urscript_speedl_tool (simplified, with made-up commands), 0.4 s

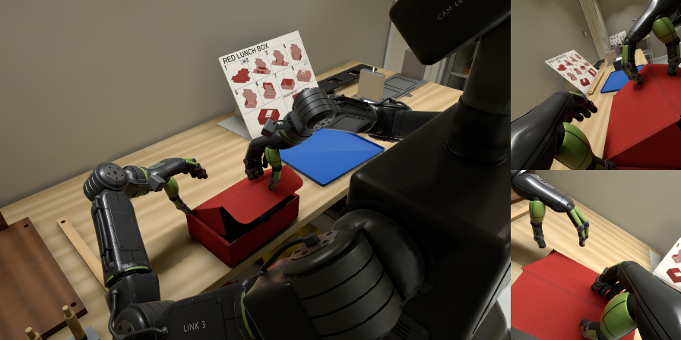R 2 517 690, -10 98 -15, -69 4 73, 47, tips 15 16 124, 21 77 125, 4 78 125, -13 78 122, -27 80 109. L -157 547 688, 45 87 22, -32 39 -87, 80, tips 15 1 125, 21 -95 125, 4 -95 125, -12 -95 121, -28 -96 107. Base. Camera 1482, -1 58 82, 100 3 0

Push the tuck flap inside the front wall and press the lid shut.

right: speedl(in_tool([0.000, 0.000, 0.000, 0.00, 0.00, 0.00]), a=5)
right: rq_move(133)
right: set_thumb([-0.003, 0.000, 0.001])
right: set_index([0.000, 0.000, 0.000])
right: set_middle([0.000, 0.000, 0.000])
right: set_ring([0.000, 0.000, 0.000])
right: set_little([0.000, 0.000, 0.000])
left: speedl(in_tool([-0.058, -0.073, 0.060, -0.50, -0.26, 0.41]), a=5)
left: rq_move(43)
left: set_thumb([0.000, 0.000, 0.000])
left: set_index([0.000, 0.000, 0.000])
left: set_middle([0.000, 0.000, 0.000])
left: set_ring([0.000, 0.000, 0.000])
left: set_little([-0.002, 0.004, 0.002])
set_base([0.000, 0.000, 0.000])
